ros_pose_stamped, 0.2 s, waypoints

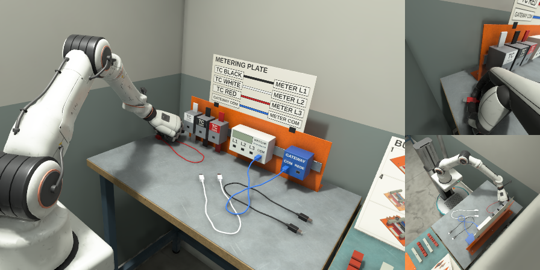R 807 338 -1, 40 34 -85, 65 -76 0, 3, tips 25 48 154, 26 82 156, 9 62 97, -14 57 87, -30 57 78. Base. Camera -101 -543 596, 72 55 -42, 63 -77 8
pose: {position: {x: 0.8075, y: 0.3376, z: -0.0009}, orientation: {x: -0.903, y: -0.331, z: -0.255, w: 0.096}}
gripper: {position: 0.0028}
thumb: {thumb_x: 0.0249, thumb_y: 0.0479, thumb_z: 0.1539}
index: {index_x: 0.0259, index_y: 0.0821, index_z: 0.1560}
middle: {middle_x: 0.0091, middle_y: 0.0618, middle_z: 0.0972}
ring: {ring_x: -0.0138, ring_y: 0.0570, ring_z: 0.0867}
little: {little_x: -0.0299, little_y: 0.0568, little_z: 0.0783}
base: {forward: 0.0000, left: 0.0000, turn_left: 0.000}

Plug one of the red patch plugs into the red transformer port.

pose: {position: {x: 0.8080, y: 0.3375, z: -0.0013}, orientation: {x: -0.903, y: -0.331, z: -0.255, w: 0.096}}
gripper: {position: 0.0000}
thumb: {thumb_x: 0.0250, thumb_y: 0.0504, thumb_z: 0.1528}
index: {index_x: 0.0262, index_y: 0.0795, index_z: 0.1548}
middle: {middle_x: 0.0091, middle_y: 0.0619, middle_z: 0.0932}
ring: {ring_x: -0.0139, ring_y: 0.0580, ring_z: 0.0840}
little: {little_x: -0.0299, little_y: 0.0578, little_z: 0.0753}
base: {forward: 0.0001, left: 0.0000, turn_left: 0.000}
